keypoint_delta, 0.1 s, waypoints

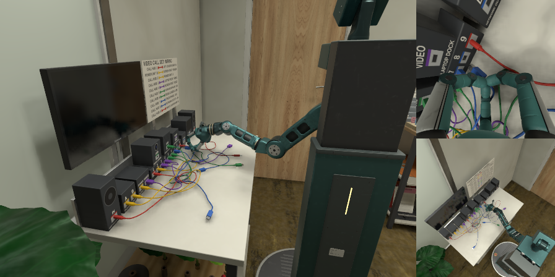R -101 499 1183, -62 77 16, 74 64 -20, 0, tips 0 -6 134, 9 5 137, -8 5 137. Base. Camera 535, 0 35 94, 100 1 0

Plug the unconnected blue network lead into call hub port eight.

R483504502503503501497497503t500508494i484491485m517490484 B500500500
